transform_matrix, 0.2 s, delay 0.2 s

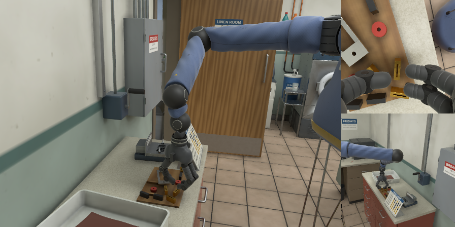R 621 -208 52, 1 0 -100, -83 56 0, 18, tips 0 -22 158, 15 19 160, -15 19 160. Camera 676 745 650, -2 -95 -30, -100 1 3
matrix: -0.561 -0.828 0.006 0.621 -0.828 0.561 0.000 -0.208 -0.003 -0.005 -1.000 0.052; gripper: 0.018; thumb: 0.000 -0.022 0.158; index: 0.015 0.019 0.160; middle: -0.015 0.019 0.160

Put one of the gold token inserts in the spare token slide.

matrix: -0.561 -0.828 0.006 0.621 -0.828 0.561 0.000 -0.208 -0.003 -0.006 -1.000 0.029; thumb: 0.000 -0.021 0.159; index: 0.015 0.020 0.160; middle: -0.015 0.020 0.160
